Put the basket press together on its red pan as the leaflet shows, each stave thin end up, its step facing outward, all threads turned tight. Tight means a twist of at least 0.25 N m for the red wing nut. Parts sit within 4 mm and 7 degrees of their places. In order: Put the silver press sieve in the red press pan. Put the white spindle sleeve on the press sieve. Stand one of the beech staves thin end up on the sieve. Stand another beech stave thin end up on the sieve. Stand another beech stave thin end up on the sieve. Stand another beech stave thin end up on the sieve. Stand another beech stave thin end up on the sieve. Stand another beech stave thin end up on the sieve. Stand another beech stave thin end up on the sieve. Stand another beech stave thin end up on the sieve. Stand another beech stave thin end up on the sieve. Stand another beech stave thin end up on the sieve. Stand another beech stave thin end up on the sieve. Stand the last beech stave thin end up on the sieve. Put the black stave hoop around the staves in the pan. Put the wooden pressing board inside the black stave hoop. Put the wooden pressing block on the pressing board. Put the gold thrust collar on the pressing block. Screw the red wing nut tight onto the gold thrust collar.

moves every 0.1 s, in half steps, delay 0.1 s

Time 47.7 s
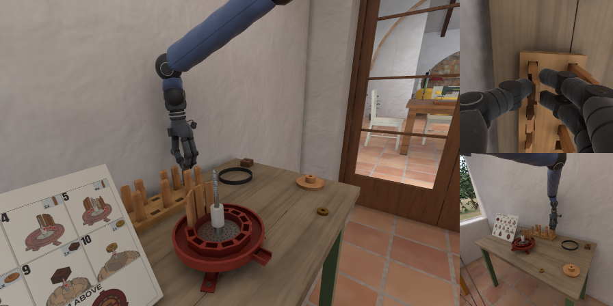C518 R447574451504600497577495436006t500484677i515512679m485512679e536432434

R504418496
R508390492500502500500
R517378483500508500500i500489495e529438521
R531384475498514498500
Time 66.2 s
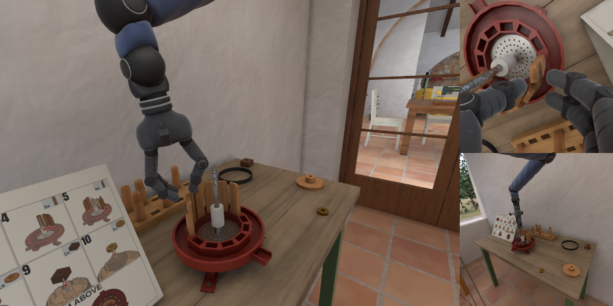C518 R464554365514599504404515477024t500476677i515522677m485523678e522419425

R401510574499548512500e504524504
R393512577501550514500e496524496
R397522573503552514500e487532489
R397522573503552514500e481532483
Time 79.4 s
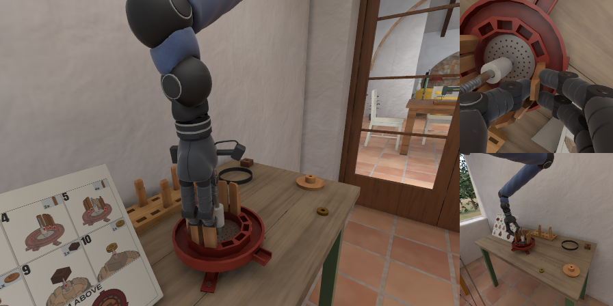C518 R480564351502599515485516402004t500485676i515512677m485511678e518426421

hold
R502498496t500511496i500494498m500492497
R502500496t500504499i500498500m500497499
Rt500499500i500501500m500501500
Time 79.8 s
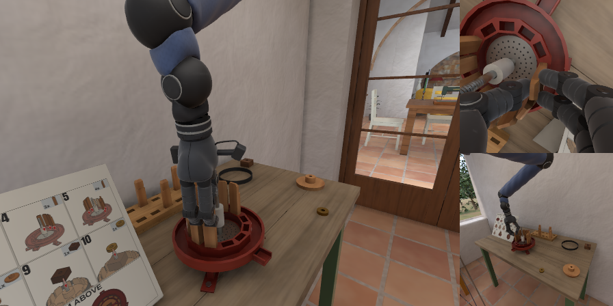C518 R481564351502599516485516402004t500485677i515512677m485511678e518426421

R502492498t500498499i500502500m500502500
R502474498t500497499i500503500m500503500
R498452500500498500500t500497500i500504500m500504500e506466508
R484438511498494500500t500492500i500509500m500511500
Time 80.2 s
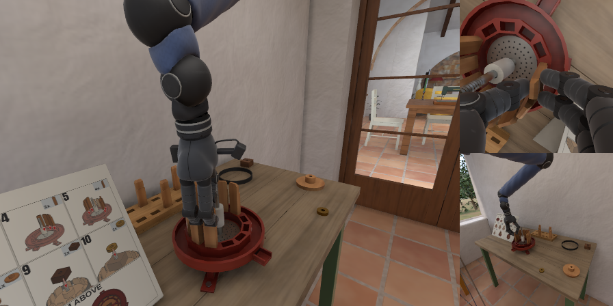C518 R481562351502599516485516402009t500482676i515514678m485513678e518425421

R469436529498486500500t500494500i500508500
R443454559494472500500
R416478584492462500500i500503500e546478536
R404502596490456498500
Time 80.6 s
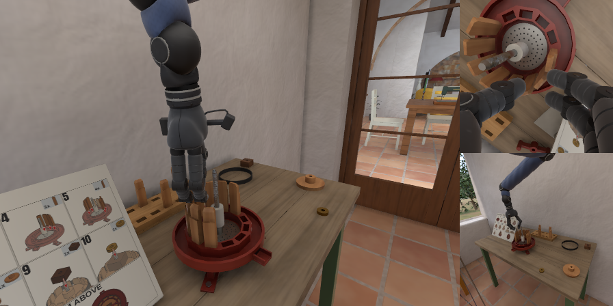C518 R474550358500599514497514401025t500475677i515522678m485523678e523416426

R400512597490454498500
R402520594492456500500e510504508
R402522592492456500500e494504496
R404524592492456498500e479512487
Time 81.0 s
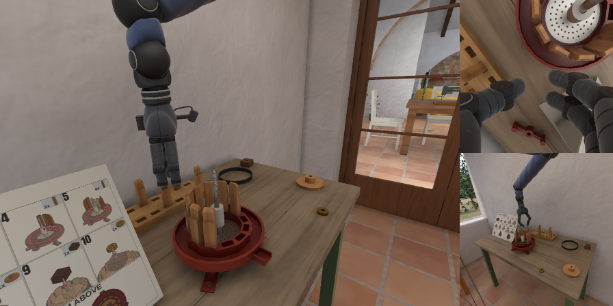C518 R453553378499600506529506404026t500475677i515524678m485524678e528415430

R408526590492458498500e467516477
R410526588494458498500e452518464
R412524586494460498500e442524455
R417524580496462498500e433530445
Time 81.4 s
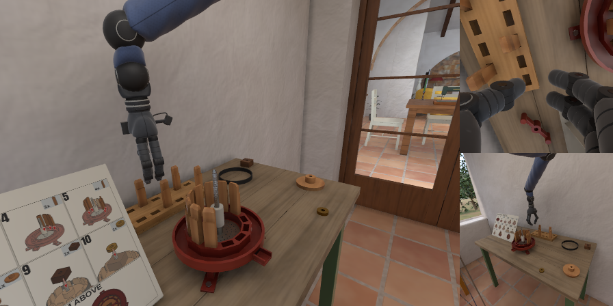C518 R433559398501600499557499418026t500475677i515524678m485524678e521416425

R427524569498466498500e435546441
R444516549498476500500e448546450
R471514527500486500500e468542465
R490506510
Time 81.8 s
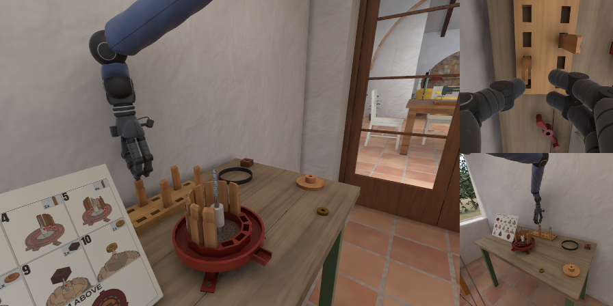C518 R417564413504600495575494434026t500475677i515524678m485524678e510423414

R500500500
hold
hold
hold
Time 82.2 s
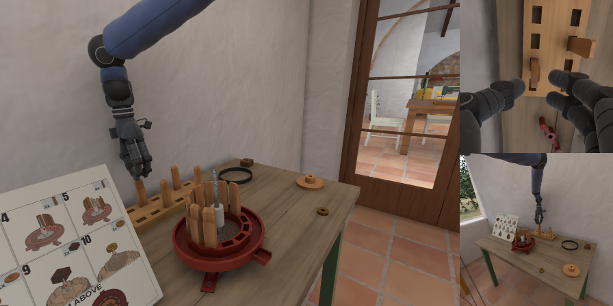C518 R415565415504600496577494436026t500475677i515524678m485524678e508425413

hold
R502520496t500505500i500496500m500495500
R500540496
R502542496t500505500i500496500m500495500
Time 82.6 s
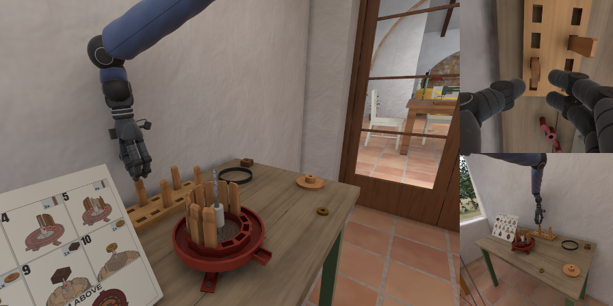C518 R415567415504600496577494436024t500476677i515523678m485523678e508426412

R500526498500500500500t500505500i500496500m500495500
R502512500t500505500i500496500m500495500
R502502498t500505500i500496500m500495500
Rt500505500i500496500m500494500
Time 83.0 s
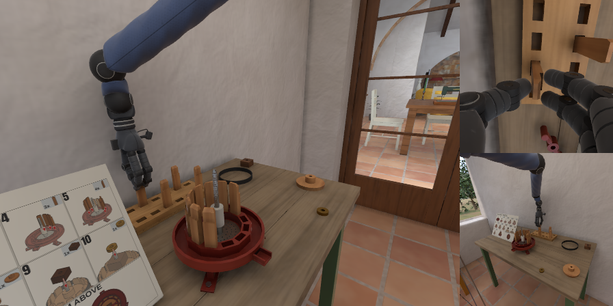C518 R415574415505600496577494436013t500482677i515518678m485517678e506432409

R502494496t500505500i500496500m500494500
R502476496t500499500i500496500m500499499
R504454496t500505498i500497499m500496498
R515422485500502500500t500511495i500494497m500492496
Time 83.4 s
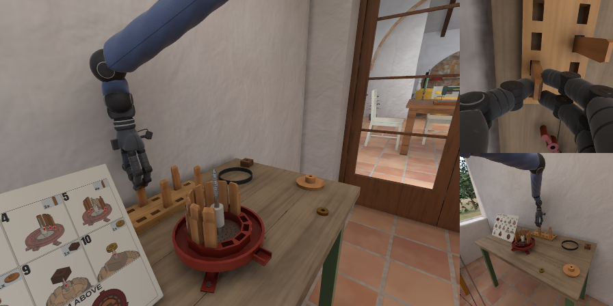C518 R415573414505600496577494436006t500485677i515515678m485513679e507431410

R531402471500506500500t500515493i500492496m500489495
R550400450502510500500e542436542
R567414431502514500500i500491497m500489496e548446546
R578428416500516500500e554460546
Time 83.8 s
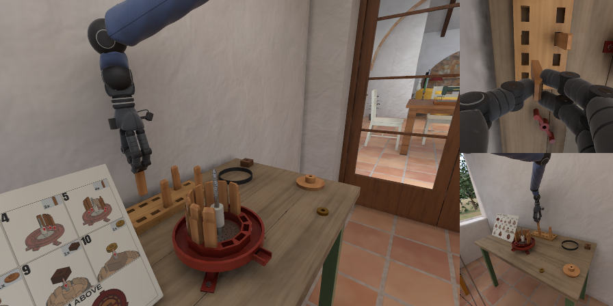C518 R421555409503600497574495433003t500487676i515514677m485512678e515418419

R584442412500518500500e552472540
R586450408500518500500
R588456406500518498500
R590460406500520498500
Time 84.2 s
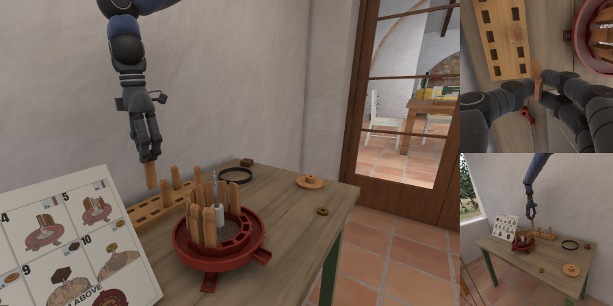C518 R437542391501600498565498424003t500487676i515513678m485513678e528409429

R592460408500520500500e531488519
R594460408500520500500e527484515
R596460412502520498500
R600460413502518498500
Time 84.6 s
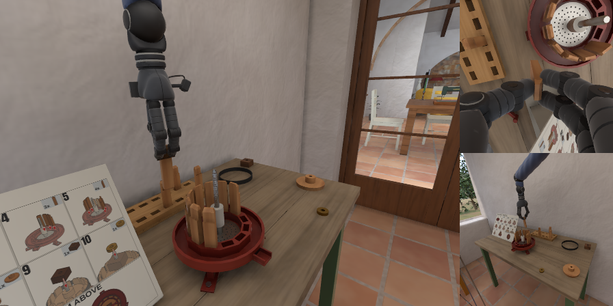C518 R457534372499600499554500416003t500487676i515513678m485513678e535406434

R601462421500518498500
R597474436500518498500e514494507
R592492448500516498500e512500507
R576534461500512498500e504528504
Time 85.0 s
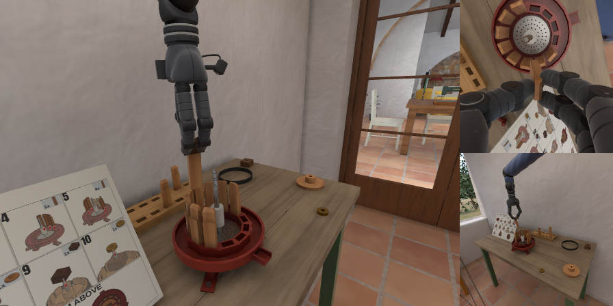C518 R477526357498600501542502409003t500487676i515513678m485513678e539404436

R559578471500508498500e496556500
R535602482500504498500e488570497
R520606491500502498500
R510586496500502500500
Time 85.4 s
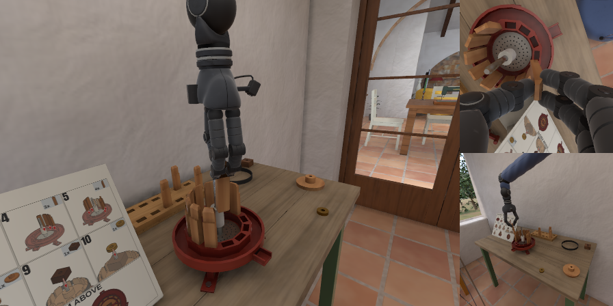C518 R490540351499600502536502407003t500487676i515513678m485513678e537413435

R506560498e500540498
R504524496
hold
R502496496
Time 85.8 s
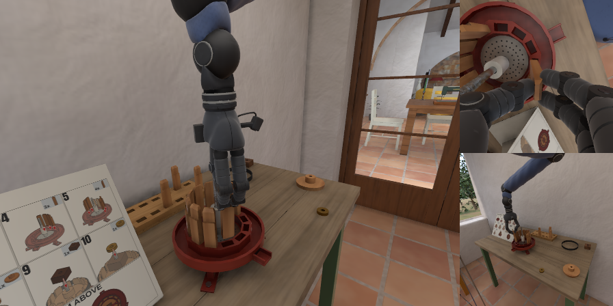C518 R491554351500600502535502406003t500487676i515513678m485513678e535421434

R500498498
hold
hold
R498508500496502498500
